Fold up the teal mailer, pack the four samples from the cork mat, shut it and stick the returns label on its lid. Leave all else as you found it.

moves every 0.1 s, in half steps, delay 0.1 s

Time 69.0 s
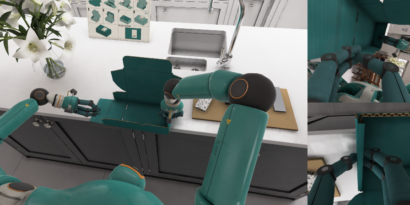C553 R509693374497599517401495516003t500491645i512511646m488510646e547588320 L426686382587550502550413501000t500503641i512495646m488496647e336660317

Lt500498499i500503499m500502499
Lt500484491i500514493m500513493
Lt500473483i500523487m500523487
Rt500522487i500481491m500481491 Lt500475484i500521487m500522487
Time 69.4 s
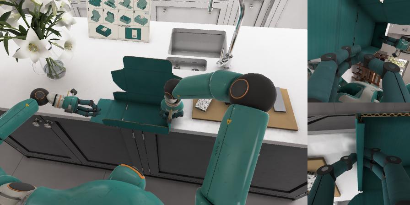C553 R509693374497599517401495516003t500491645i512511646m488510646e547588320 L426686382587550502550413501000t500500639i512498645m488499645e336660317

Rt500509496i500492497m500492497 Lt500485490i500514492m500514492
Rt500499500i500501500m500501500 Lt500492494i500509495m500509495
Rt500498500i500502500m500502500 Lt500498498i500504498m500504498
Rt500497500i500503500m500503500 Lt500503501i500499501m500499501
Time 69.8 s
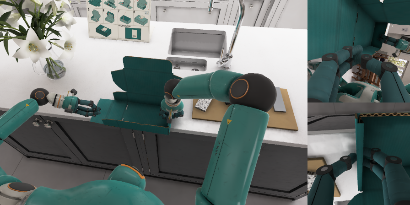C553 R509693374498599517401495516007t500488645i512513647m488512646e547588320 L426686382587550502550413501000t500499639i512499644m488499645e336660317

Rt500497500i500504500m500504500 Lt500508504i500495503m500495503
Rt500488500i500511500m500511500 Lt500507503
Ri500509500m500509500
Rt500492500i500506500
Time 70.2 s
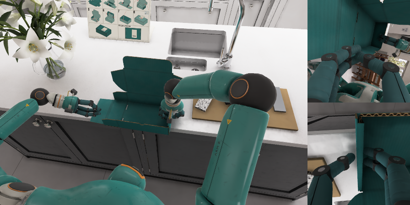C553 R509693374498599516401495516024t500479645i512521647m488520646e547588320 L426686382587550502550413501000t500505642i512495647m488495647e336660317

Lt500497499i500502498m500503498
R500496500t500497500i500503500m500503500 Lt500484492i500513493m500514493
R500460500500494498500 Lt500473483i500522486m500523486
R498422500499486496500t500496500i500504500m500504500 Lt500475483i500521487
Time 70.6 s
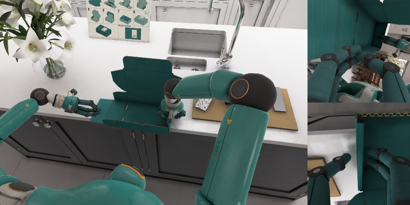C553 R509689374498599516401496514032t500475645i512524647m488524646e548587319 L426686382587550502550413501000t500500640i512498644m488499645e336660317

R494426501498458488500t500491500i500509500m500509500 Lt500484490i500515492m500514491
R490456503497428480500 Lt500491494i500509496m500509495
R487480506497412476500 Lt500497498i500504499m500504498
R481490507497408476500 Lt500503501i500499501m500499501
